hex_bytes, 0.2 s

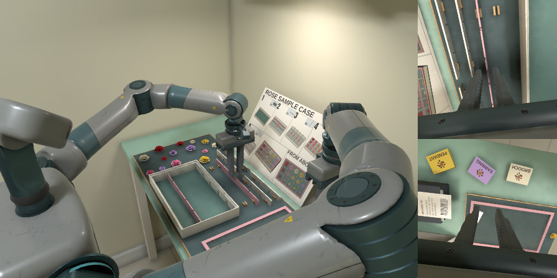R 264 554 583, 0 100 0, -89 1 -46, 34. L 64 665 932, 0 100 0, -89 0 -45, 22. Base. Camera 727, -2 49 87, 100 5 0

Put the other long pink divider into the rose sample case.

800800800800800800BC8807806860800800800D3E800800800
